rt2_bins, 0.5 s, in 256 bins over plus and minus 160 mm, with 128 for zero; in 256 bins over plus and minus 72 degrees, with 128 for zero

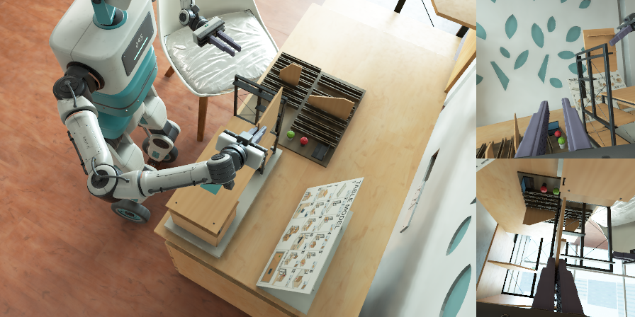R 588 -144 425, 17 85 -50, -98 20 -1, 4. L 384 247 288, 89 -45 7, -45 -89 1, 22. Base. Camera 693 -792 1457, -12 46 -88, 95 31 3

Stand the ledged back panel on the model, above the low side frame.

0 132 141 126 128 128 127 254 128 128 128 128 128 128 211 128 128 128
